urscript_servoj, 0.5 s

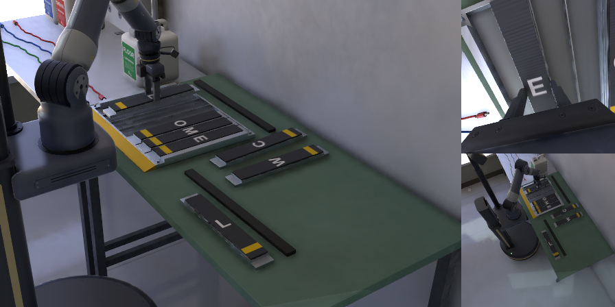R joints -33 50 86 -1 42 34, 460 256 56, 2 0 -100, -1 -100 0, 49. Torso joints 556. Base. Camera -513 -1577 1026, 50 71 -50, 82 -57 2
servoj([-0.5741, 0.8805, 1.5076, -0.0169, 0.7347, 0.5957])
rq_move(140)
set_torso([0.556])
set_base([0.000, 0.000, 0.0000])

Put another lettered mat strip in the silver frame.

servoj([-0.5776, 0.9128, 1.5094, -0.0140, 0.7091, 0.5986])
rq_move(163)
